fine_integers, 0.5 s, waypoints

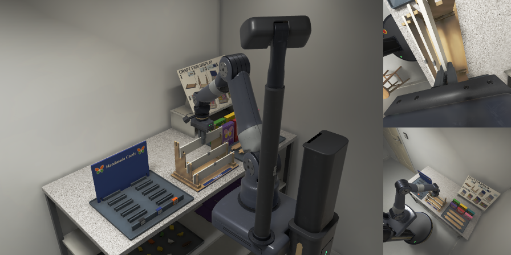R 495 -137 967, 0 0 -100, 100 -1 -1, 5. Base. Camera -537 931 1821, 64 -62 -46, -70 -71 -2
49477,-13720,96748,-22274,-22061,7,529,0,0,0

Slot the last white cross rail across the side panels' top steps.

49432,-13694,93899,-22286,-22075,8,29,2,-1,-6
